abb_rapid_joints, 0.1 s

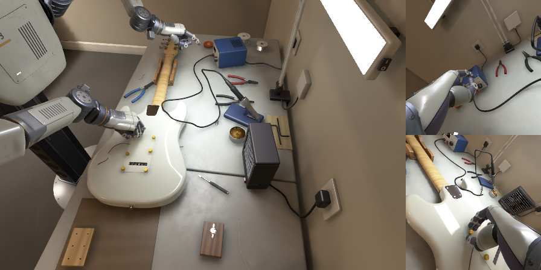R joints 100 26 -126 129 -148 51 -90, 403 -13 82, 0 0 -100, 77 64 0, 17, tips 15 31 124, 24 62 125, 7 63 125, -10 40 66, -21 39 59. L joints 39 99 -71 135 5 -63 107, 429 465 138, 32 20 -93, -79 -48 -37, 0, tips 33 -78 94, 29 -110 121, 5 -40 64, -10 -37 59, -22 -37 54. Torso joints 640. Base. Camera 791 -405 716, -19 58 -79, 95 31 0
T_ROB_R: MoveAbsJ [100.0,26.5,-126.5,129.3,-148.4,50.9,-90.2], vmax, fine, tool0;
T_ROB_R: g_MoveTo 16.9;
T_ROB_R: Set_thumb [15.1,30.7,124.4];
T_ROB_R: Set_index [23.6,62.4,125.0];
T_ROB_R: Set_middle [6.6,62.6,125.4];
T_ROB_R: Set_ring [-10.0,40.3,66.1];
T_ROB_R: Set_little [-21.1,38.7,59.3];
T_ROB_L: MoveAbsJ [39.2,98.7,-71.1,135.0,4.5,-63.4,106.6], vmax, fine, tool0;
T_ROB_L: g_MoveTo 0.0;
T_ROB_L: Set_thumb [33.0,-78.1,94.5];
T_ROB_L: Set_index [29.2,-110.4,121.0];
T_ROB_L: Set_middle [5.3,-40.4,64.0];
T_ROB_L: Set_ring [-10.0,-37.3,59.0];
T_ROB_L: Set_little [-21.9,-37.2,54.0];
Set_torso [639.7];
Set_base [0.0,0.0,0.0];

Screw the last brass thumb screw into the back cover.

T_ROB_R: g_MoveTo 17.0;
T_ROB_R: Set_thumb [15.3,30.7,124.5];
T_ROB_R: Set_index [23.6,62.7,125.0];
T_ROB_R: Set_middle [6.6,62.7,125.4];
T_ROB_R: Set_ring [-10.1,40.5,65.8];
T_ROB_R: Set_little [-20.7,38.6,59.3];
T_ROB_L: Set_thumb [33.2,-78.3,94.8];
T_ROB_L: Set_index [29.1,-110.7,120.7];
T_ROB_L: Set_middle [5.3,-40.4,63.9];
T_ROB_L: Set_ring [-10.1,-37.4,58.8];
T_ROB_L: Set_little [-21.7,-37.0,54.4];
Set_base [0.0,-0.1,0.0];
